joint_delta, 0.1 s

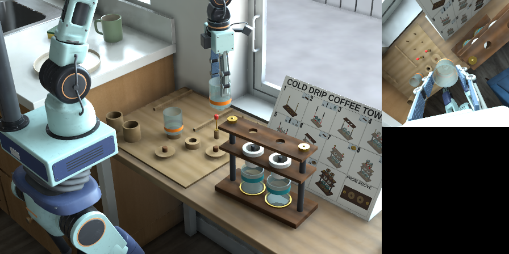R joints 6 18 -20 108 8 56 -5, 441 -170 1044, 0 1 -100, -42 -91 -1, 64. Torso joints 385. Base. Camera -690 -1292 1881, 57 63 -53, 73 -69 -4

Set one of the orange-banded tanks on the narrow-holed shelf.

R543496491443495560427489 B500500500
